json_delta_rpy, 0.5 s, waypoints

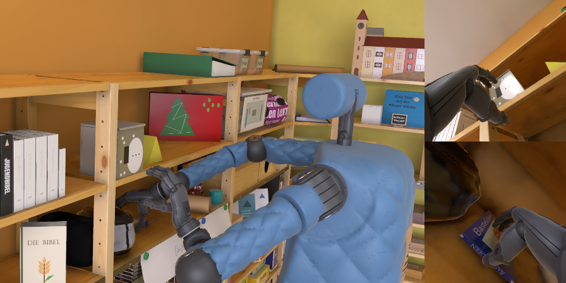R 684 -2 36, 37 0 -93, 92 16 37, 67, tips 16 1 123, 27 85 125, 6 85 124, -16 85 121. L 466 213 227, 98 0 20, 20 0 -98, 78, tips 17 1 124, 28 -94 125, 6 -94 124, -17 -93 121. Camera -234 1415 594, 40 -90 -17, -91 -41 6

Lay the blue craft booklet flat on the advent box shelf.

{"right": {"position": {"x": 1.1, "y": -0.9, "z": 58.6}, "rotation": {"roll": 0.3, "pitch": -19.7, "yaw": 0.1}, "grip": 0.53, "thumb": {"thumb_x": 1.1, "thumb_y": 12.3, "thumb_z": 1.2}, "index": {"index_x": 0.0, "index_y": -4.0, "index_z": 0.0}, "middle": {"middle_x": 0.0, "middle_y": -2.0, "middle_z": 0.0}, "ring": {"ring_x": 1.0, "ring_y": -6.0, "ring_z": 0.0}}, "left": {"position": {"x": 0.3, "y": 0.1, "z": -0.1}, "thumb": {"thumb_x": 0.1, "thumb_y": 0.4, "thumb_z": -0.3}, "index": {"index_x": 0.2, "index_y": 0.1, "index_z": 0.0}, "middle": {"middle_x": 0.0, "middle_y": 0.0, "middle_z": 0.1}, "ring": {"ring_x": 0.3, "ring_y": -0.2, "ring_z": 0.0}}}
